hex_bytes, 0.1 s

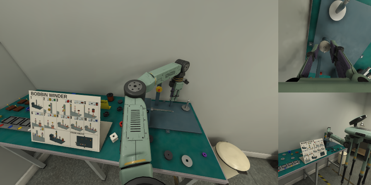R 260 444 561, 0 100 0, 12 1 -99, 34. Base. Camera 554, 0 58 81, 100 0 0

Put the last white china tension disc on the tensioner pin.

8008008008008008009BD800800800
